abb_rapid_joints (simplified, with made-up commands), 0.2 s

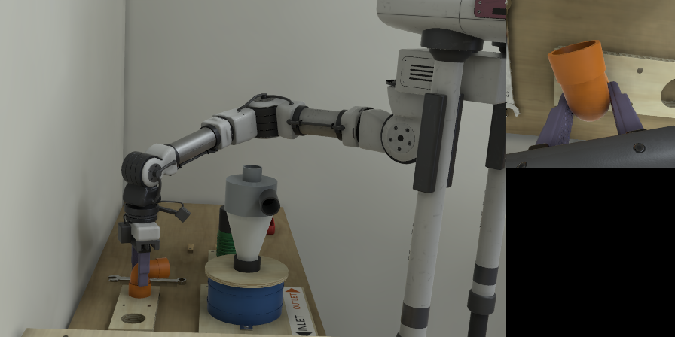R joints 0 90 -103 92 -91 77 29, 619 388 58, 0 0 -100, -90 44 0, 38. Torso joints 652. Base. Camera -445 1317 613, 63 -75 -22, -76 -65 6
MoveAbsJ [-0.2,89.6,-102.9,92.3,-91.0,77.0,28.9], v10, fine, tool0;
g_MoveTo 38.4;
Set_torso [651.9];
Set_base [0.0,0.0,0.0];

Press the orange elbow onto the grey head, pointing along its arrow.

g_MoveTo 0.4;
